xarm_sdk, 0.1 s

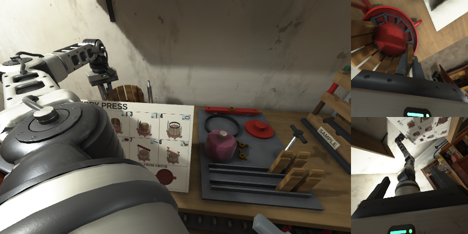R 168 60 273, -25 96 11, -50 -3 -86, 110. L 151 746 178, 0 0 -100, -100 -7 0, 15. Base. Head 57 38. Camera 87 73 522, 43 66 -61, 84 -54 0
right.set_servo_cartesian([168.3, 60.5, 273.5, -82.9, 29.6, 18.0])
right.set_gripper_position(850)
left.set_servo_cartesian([150.8, 745.9, 178.4, 180.0, 0.0, -86.2])
left.set_gripper_position(116)
base.move(0.0, 0.0, 0.0)
head.move(57.2, 37.9)

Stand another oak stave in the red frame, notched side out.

right.set_servo_cartesian([168.4, 60.3, 273.4, -82.8, 29.6, 18.0])
left.set_servo_cartesian([151.1, 747.6, 169.1, 180.0, 0.2, -86.3])
left.set_gripper_position(0)
head.move(57.2, 37.8)
